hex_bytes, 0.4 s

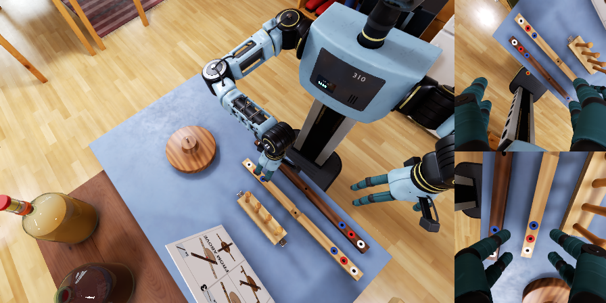R 103 779 303, -1 100 2, -59 1 -81, 52, tips 19 -34 131, 19 34 131, -19 34 131, -19 -34 131. L 341 570 143, 0 100 0, -99 0 10, 112, tips 19 66 131, 19 -66 131, -19 -66 131, -19 66 131. Base. Camera 910, -5 90 43, 100 5 0

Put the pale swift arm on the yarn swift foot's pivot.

BBB9289A47FE805A1A8858008008008008008008008008008008008008027FC801800800800000800800800800800800800800800800800800800800800
